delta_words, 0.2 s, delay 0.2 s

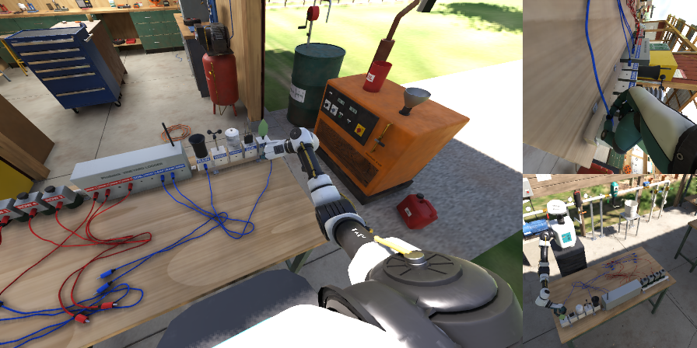R 31 578 630, -28 67 69, -93 0 -37, 3, tips 19 34 106, 19 58 108, 7 45 63, -10 43 56, -22 42 51. Base. Head -22 48. Camera 635, 0 75 66, 100 0 0

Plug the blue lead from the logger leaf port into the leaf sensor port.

R right 0 tipaway 0 close 3t500508496i502492496m500500500r500500500l501500500 B500500500
